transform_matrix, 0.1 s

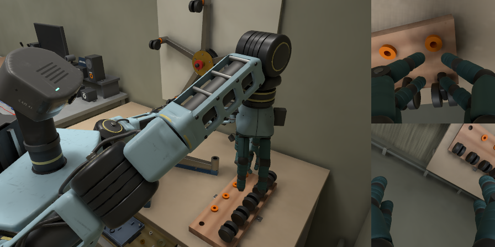R 474 35 398, 0 0 -100, 0 100 0, 112, tips 19 -66 131, 19 66 131, -19 66 131, -19 -66 131. L 540 454 75, 18 -18 -97, 69 72 -1, 19, tips 18 18 131, 19 -18 131, -19 -18 131, -19 18 131. Base. Camera 409 -406 715, -13 88 -46, 99 14 -1
right matrix: -1.000 0.000 -0.002 0.474 0.000 1.000 -0.002 0.035 0.002 -0.002 -1.000 0.398; gripper: 0.112; thumb: 0.019 -0.066 0.131; index: 0.019 0.066 0.131; middle: -0.019 0.066 0.131; ring: -0.019 -0.066 0.131
left matrix: -0.702 0.690 0.175 0.540 0.667 0.723 -0.178 0.454 -0.250 -0.008 -0.968 0.075; gripper: 0.019; thumb: 0.018 0.018 0.131; index: 0.019 -0.018 0.131; middle: -0.019 -0.018 0.131; ring: -0.019 0.018 0.131
base: 0.000 0.000 0.000

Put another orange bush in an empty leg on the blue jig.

left matrix: -0.703 0.688 0.180 0.541 0.665 0.725 -0.176 0.454 -0.252 -0.004 -0.968 0.075; thumb: 0.018 0.017 0.131
